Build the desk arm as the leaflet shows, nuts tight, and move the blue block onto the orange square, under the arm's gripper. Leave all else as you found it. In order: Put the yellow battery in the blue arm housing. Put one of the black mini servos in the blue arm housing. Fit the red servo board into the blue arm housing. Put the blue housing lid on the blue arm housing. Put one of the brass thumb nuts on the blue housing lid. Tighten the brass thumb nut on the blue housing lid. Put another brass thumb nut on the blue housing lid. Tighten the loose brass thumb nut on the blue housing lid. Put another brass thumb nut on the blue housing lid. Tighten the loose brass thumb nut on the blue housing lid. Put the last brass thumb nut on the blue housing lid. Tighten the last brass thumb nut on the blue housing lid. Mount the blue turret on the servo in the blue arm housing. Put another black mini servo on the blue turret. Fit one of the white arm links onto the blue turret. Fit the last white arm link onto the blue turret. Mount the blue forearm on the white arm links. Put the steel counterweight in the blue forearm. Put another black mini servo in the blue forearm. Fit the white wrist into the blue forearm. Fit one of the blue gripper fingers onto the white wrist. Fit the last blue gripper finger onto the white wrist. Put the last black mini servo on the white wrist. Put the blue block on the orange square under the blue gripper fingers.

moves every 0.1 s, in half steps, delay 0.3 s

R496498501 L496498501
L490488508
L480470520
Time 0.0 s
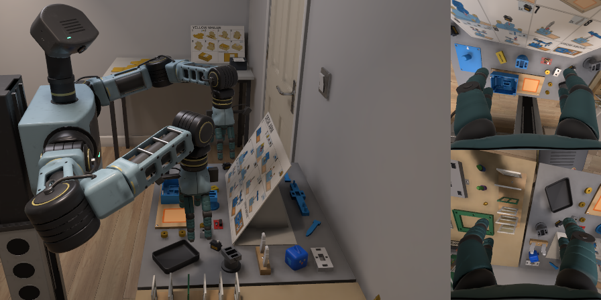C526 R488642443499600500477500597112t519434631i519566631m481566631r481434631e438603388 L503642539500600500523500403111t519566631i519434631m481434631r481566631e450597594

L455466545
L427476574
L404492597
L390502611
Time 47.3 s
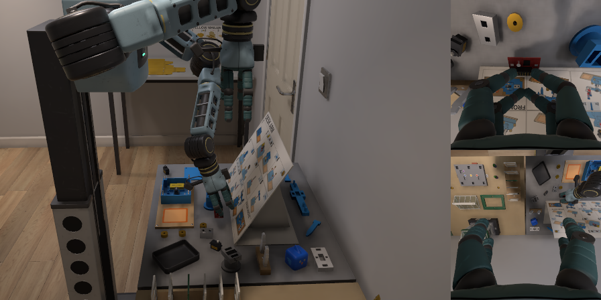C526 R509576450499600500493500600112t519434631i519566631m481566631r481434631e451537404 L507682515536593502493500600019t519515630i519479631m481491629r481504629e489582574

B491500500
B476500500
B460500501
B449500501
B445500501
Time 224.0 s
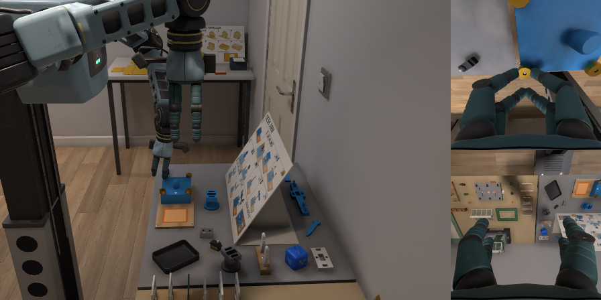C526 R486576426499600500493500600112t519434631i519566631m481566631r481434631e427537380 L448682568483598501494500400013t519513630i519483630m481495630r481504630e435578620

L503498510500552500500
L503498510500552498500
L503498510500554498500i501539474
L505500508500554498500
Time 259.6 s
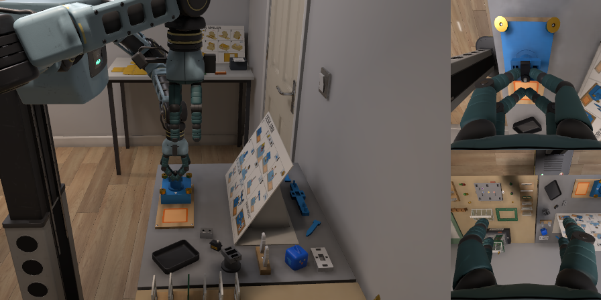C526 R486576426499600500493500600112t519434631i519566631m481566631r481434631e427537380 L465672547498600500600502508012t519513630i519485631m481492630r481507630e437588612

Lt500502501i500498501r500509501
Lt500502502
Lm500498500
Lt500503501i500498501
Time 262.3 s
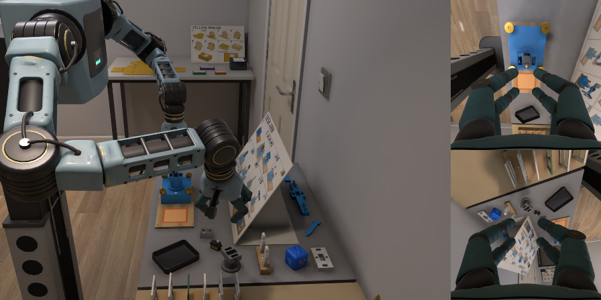C526 R507638438504589545401498513032t519477631i519525631m481525631r481475631e433585392 L465657547498600500600502508022t518519631i519481631m481481631r481519631e437583616

Rt500497502i500504502m500504502r500496502
R498500502t500497501
hold
B501501500
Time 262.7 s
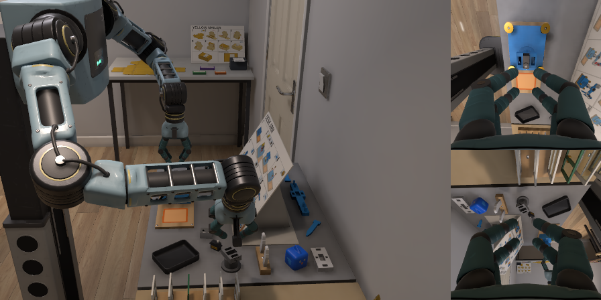C526 R509647441496586550400499494021t519481630i519518630m481518630r481482630e437589396 L465657547498600500600502508022t518519631i519481631m481481631r481519631e437583616

Ri500502500 B508507500
Rm500501500r500499500 B519517500
B531527500
B539534500
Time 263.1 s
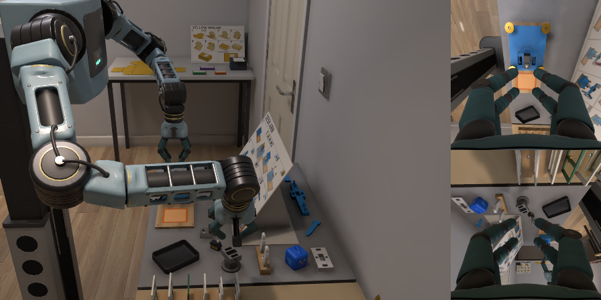C526 R509647441497586550400500494027t519478631i519522631m481522631r481478631e437589396 L465657547498600500600502508022t518519631i519481631m481481631r481519631e437583616

B543537501
B541535501
B533529500
B522519500
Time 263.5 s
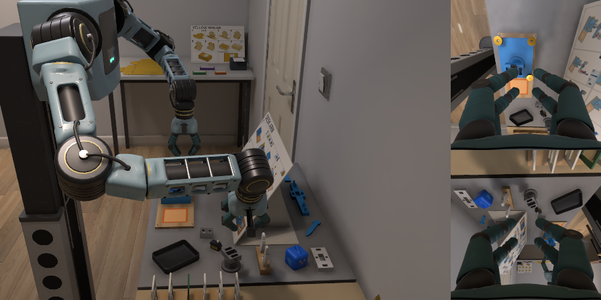C526 R521647453497586550400500494029t519478631i519523631m481522631r481478631e452589411 L477657560498600500600502508022t518519631i519481631m481481631r481519631e452583631

hold
hold
hold
hold
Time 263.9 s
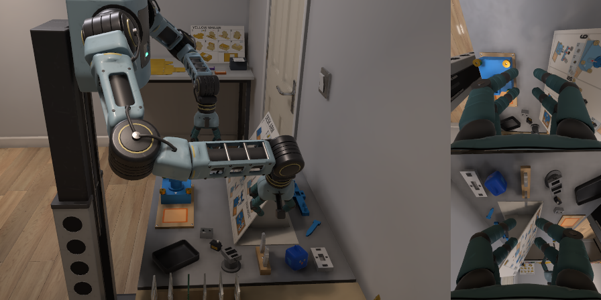C526 R534647466496587550400499494029t519478631i519523631m481522631r481477631e460589420 L489657572497600499600503508022t518519631i519481631m481481631r481519631e461583640

hold
hold
hold
hold
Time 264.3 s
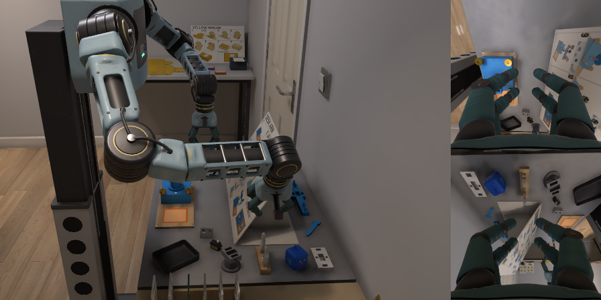C526 R532647464497586550400500494029t519478631i519523631m481522631r481478631e460589420 L487657570498600500600502508022t518519631i519481631m481481631r481519631e461583640

hold
hold
hold
hold
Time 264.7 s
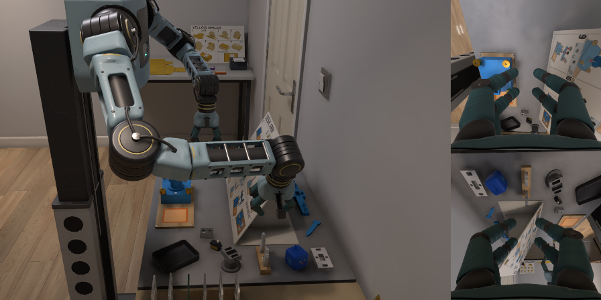C526 R533647465496587550400499494029t519478631i519523631m481522631r481478631e461589420 L489657571498600500600502508022t518519631i519481631m481481631r481519631e461583640

hold
R498504502 L498496502
R496534502 L498484504500504500500
R496568504 L499478512500512500500
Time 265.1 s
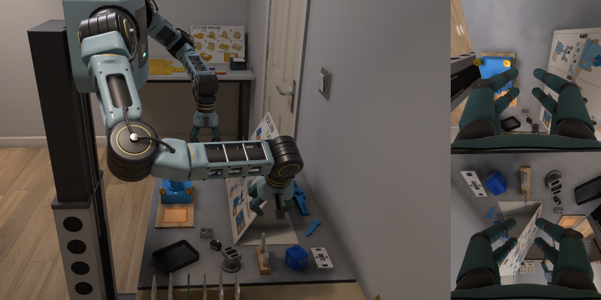C526 R533647465496586550400499494029t519478631i519523631m481522631r481477631e461589420 L489657571498600500600502508022t518519631i519481631m481481631r481519631e461583640

R498602504 L504502530500536498500
R498616506 L509538551500560496500
R498590506498500498500 L510566565500574496500
R496554504 L510572565498574496500
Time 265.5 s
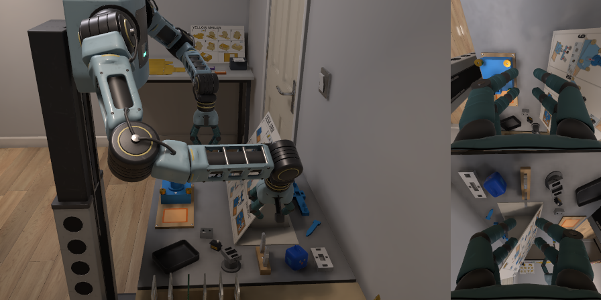C526 R533653465496586550400499494029t519478631i519523631m481522631r481477631e461592422 L489655572498600500600502505022t518519631i519481631m481481631r481519631e461582641

L505552548500554498500
hold
L499510510500512498500
R498500500
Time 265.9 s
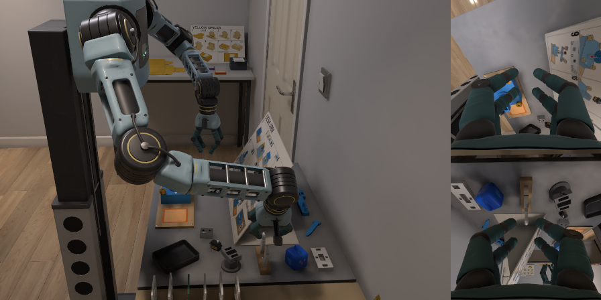C526 R533667465496586550400500494029t519478631i519523631m481522631r481477631e463595426 L490664581499600500595501468022t518519631i519481631m481481631r481519631e458579644

hold
hold
hold
hold
